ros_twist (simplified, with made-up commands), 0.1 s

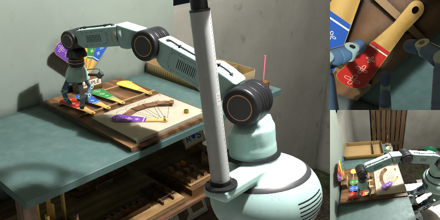R 648 150 62, 0 0 -100, -16 99 0, 61, tips 0 -39 146, 33 19 146, -33 20 147. Base. Camera -823 1080 773, 67 -63 -40, -69 -73 -1

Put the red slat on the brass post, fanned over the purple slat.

twist: {linear: {x: -0.002, y: 0.000, z: -0.052}, angular: {x: 0.00, y: 0.00, z: 0.00}}
gripper: {position: 0.054}
thumb: {thumb_x: 0.000, thumb_y: 0.050, thumb_z: 0.000}
index: {index_x: -0.046, index_y: -0.031, index_z: 0.001}
middle: {middle_x: 0.055, middle_y: -0.043, middle_z: 0.000}
cmd_vel: {linear: {x: 0.000, y: 0.000}, angular: {z: 0.00}}
